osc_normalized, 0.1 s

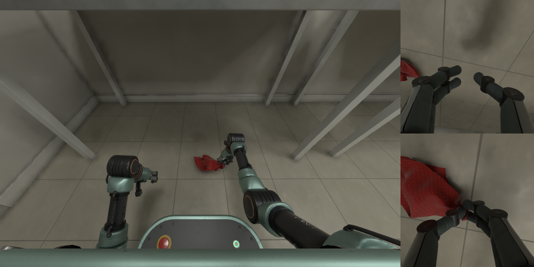R 553 -150 57, 1 12 -99, 18 -98 -12, 0, tips 0 -10 144, 12 1 147, -12 4 146. L 384 247 196, 21 0 -98, -17 98 -4, 20, tips 0 19 146, 12 -18 146, -12 -18 146. Base. Head 0 49. Camera 130 0 819, 66 0 -75, 0 -100 0

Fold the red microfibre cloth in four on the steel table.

[-0.004, 0.002, 0.005, 0.000, 0.000, 0.000, 1.00, 0.000, 0.000, 0.000, 0.000, 0.000, 0.000, 0.000, 0.000, 0.000, 0.000, 0.000, 0.000, 0.000, 0.000, 0.000, 0.68, 0.000, 0.000, 0.000, 0.000, 0.000, 0.000, 0.000, 0.000, 0.000, 0.000, 0.000, 0.000, 0.000, 0.000]
